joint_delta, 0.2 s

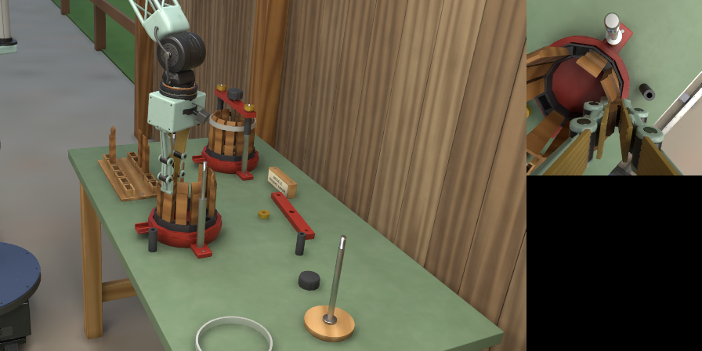R joints -9 56 83 0 44 2, 908 140 166, -5 -1 -100, 12 -99 0, 13. Torso joints 239. Base. Camera 1955 -819 832, -57 72 -40, 76 65 9

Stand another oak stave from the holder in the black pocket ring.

R500499503499492501487 B500500500
